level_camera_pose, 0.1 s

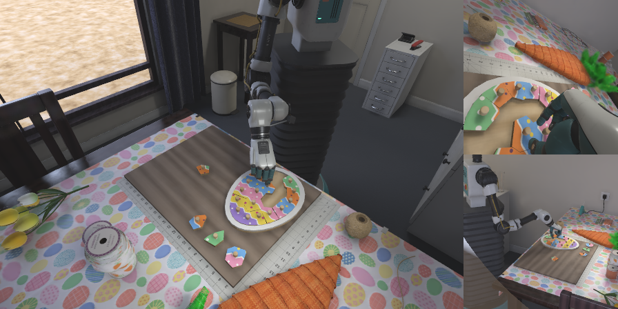R 116 650 599, 1 100 -3, 11 -3 -99, 11, tips 15 28 124, 15 65 125, 6 44 74, -10 40 66, -22 39 59. Base. Camera 723, 0 67 74, 100 0 0
R529663400501600497511497401011t500500500i500500500m500500500r500500500l500500500 B500500500

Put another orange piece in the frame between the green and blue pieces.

R519659404500600497495497400011l501500500
